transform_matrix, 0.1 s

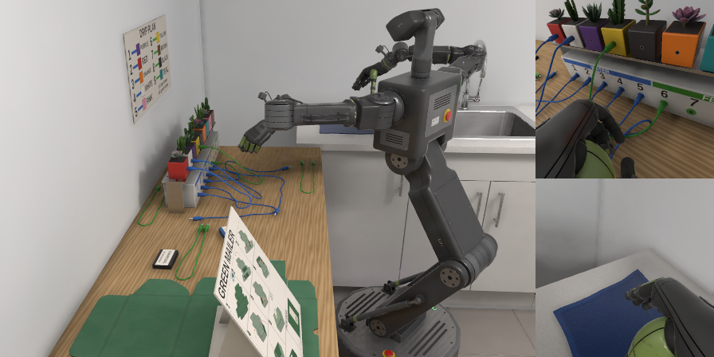R 430 -299 199, 11 41 -91, 96 -27 0, 96, tips 15 -12 123, 21 106 124, 4 106 125, -13 107 122, -28 104 102. L 497 351 82, 44 -3 -90, -2 -100 2, 9, tips 18 -30 106, 18 -64 107, 7 -43 75, -10 -40 66, -21 -39 60. Base. Camera -769 1580 764, 63 -66 -41, -73 -69 -1
right matrix: 0.243 0.963 0.114 0.430 0.872 -0.269 0.410 -0.299 0.425 0.000 -0.905 0.199; gripper: 0.096; thumb: 0.015 -0.012 0.123; index: 0.021 0.106 0.124; middle: 0.004 0.106 0.125; ring: -0.013 0.107 0.122; little: -0.028 0.104 0.102
left matrix: 0.899 -0.015 0.438 0.497 -0.004 -1.000 -0.026 0.351 0.439 0.022 -0.898 0.082; gripper: 0.009; thumb: 0.018 -0.030 0.106; index: 0.018 -0.064 0.107; middle: 0.007 -0.043 0.075; ring: -0.010 -0.040 0.066; little: -0.021 -0.039 0.060
base: 0.000 0.000 0.000

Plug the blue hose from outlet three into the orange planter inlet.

right matrix: 0.243 0.963 0.115 0.430 0.872 -0.269 0.410 -0.299 0.426 0.000 -0.905 0.199
left matrix: 0.878 -0.223 0.423 0.482 -0.199 -0.975 -0.099 0.340 0.435 0.002 -0.901 0.085; thumb: 0.018 -0.029 0.107; little: -0.021 -0.039 0.059
